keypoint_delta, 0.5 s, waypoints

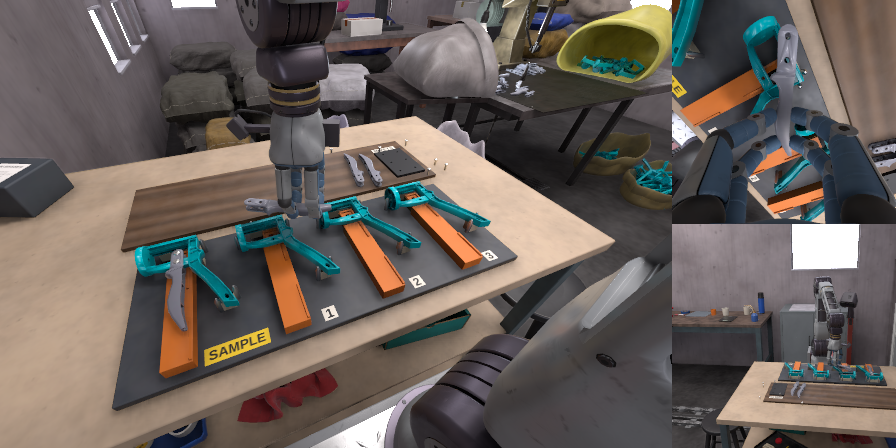R -48 266 336, 0 100 0, 7 0 100, 12, tips 18 -15 146, 18 14 146, -18 13 146, -18 -11 146. Base. Head -22 42. Camera 359, 0 68 74, 100 0 0

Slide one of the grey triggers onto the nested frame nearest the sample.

R491500424489500516510501483t500508497i500488495m500488495r500513494 B500500500
